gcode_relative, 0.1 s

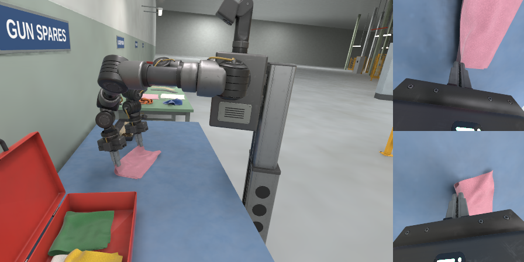R 517 -123 846, -22 2 -98, -97 4 22, 2. L 529 123 846, -22 1 -98, -97 4 22, 2. Base. Camera 70 1039 1351, 12 -94 -32, -99 -15 7

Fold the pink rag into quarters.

T1 G91 G1 X6.8 Y0.2 Z-6.3 A-0.1 B0.8 C0.0 S0.0
T2 G91 G1 X6.8 Y-0.6 Z-6.7 A0.4 B0.8 C0.0 S0.0
